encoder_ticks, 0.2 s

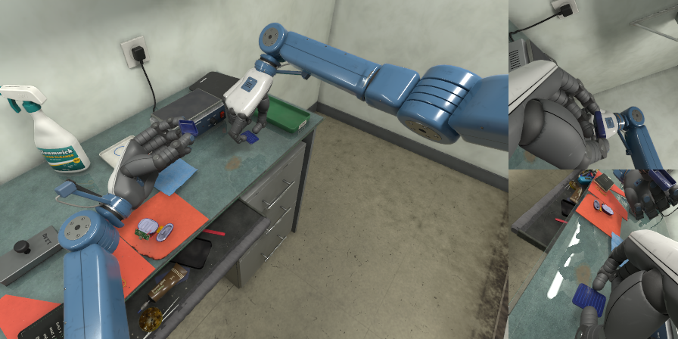R joints 56 26 -36 46 82 -91 -92, 852 -297 54, 2 4 -100, -12 99 4, 17, tips 24 39 155, 24 91 157, 9 63 89, -14 60 80, -31 59 73. L joints 27 5 -18 69 112 -51 12, 808 -77 206, -22 -93 29, -96 26 11, 27, tips 22 -45 176, 30 -109 178, 6 -76 174, -18 -89 172, -39 -92 155. Torso joints 440. Camera 321 107 611, 54 -43 -72, -63 -78 0
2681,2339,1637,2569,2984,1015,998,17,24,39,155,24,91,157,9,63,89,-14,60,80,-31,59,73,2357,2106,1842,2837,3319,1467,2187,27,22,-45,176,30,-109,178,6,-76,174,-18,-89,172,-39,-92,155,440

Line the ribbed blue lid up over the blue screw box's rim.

2660,2360,1672,2669,3004,1016,1101,2,25,46,153,25,85,154,9,63,89,-15,62,79,-30,59,73,2357,2105,1842,2837,3319,1468,2188,11,26,-68,168,29,-84,173,6,-76,174,-18,-89,172,-39,-92,155,440
